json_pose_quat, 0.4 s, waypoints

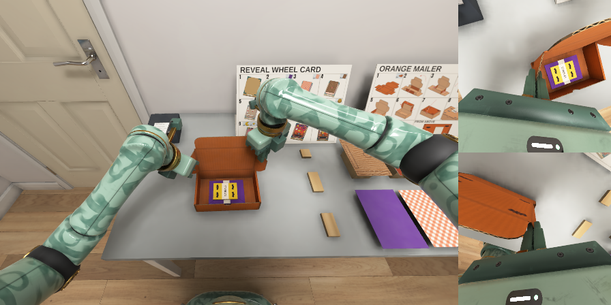R 492 -98 153, 2 2 -100, 61 -80 0, 1. L 473 119 128, 41 -21 -89, -47 -88 -1, 1. Base. Head 0 51. Camera 152 0 592, 63 0 -78, 0 -100 0
{"right": {"position": [0.492, -0.098, 0.153], "rotation": [0.003, -0.947, -0.320, -0.014], "gripper": 0.001}, "left": {"position": [0.473, 0.119, 0.128], "rotation": [0.053, 0.942, -0.238, 0.231], "gripper": 0.001}, "base": [0.000, 0.000, 0.000], "head": [0.001, 0.889]}

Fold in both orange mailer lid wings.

{"right": {"position": [0.485, -0.095, 0.147], "rotation": [0.007, -0.980, -0.185, -0.074], "gripper": 0.000}, "left": {"position": [0.473, 0.105, 0.121], "rotation": [0.029, 0.947, -0.122, 0.296], "gripper": 0.000}, "base": [0.000, 0.000, 0.001]}
